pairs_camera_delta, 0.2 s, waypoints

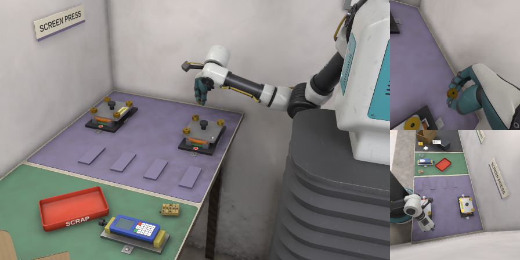R 24 -113 1412, -4 86 51, -27 -50 83, 18, tips 15 29 124, 24 62 126, 6 62 125, -10 41 57, -22 41 52. Base. Camera 687, 4 -86 -50

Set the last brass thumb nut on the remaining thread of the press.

position x=+5 y=-1 z=-27 rotation rx=+0.3 ry=-7.8 rz=-4.5 grip=-15 thumb thumb_x=+2 thumb_y=+14 thumb_z=-4 index index_x=-1 index_y=-8 index_z=-3 middle middle_x=+0 middle_y=-5 middle_z=-2 ring ring_x=-1 ring_y=+2 ring_z=-1 little little_x=+0 little_y=+1 little_z=+0 | base forward=+0 left=+0 turn_left=+0.0
